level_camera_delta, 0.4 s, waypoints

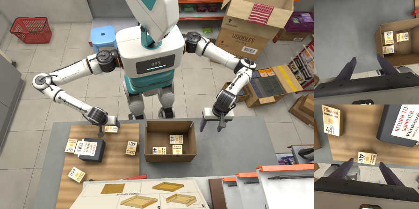R -273 1039 395, 1 98 17, -100 0 4, 100. L 285 893 323, 0 99 -14, -100 0 0, 80. Base. Camera 1124, 1 89 46, 100 -1 0

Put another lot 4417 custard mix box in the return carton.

R500551500500500500500 L500500500500500500500 B500500500
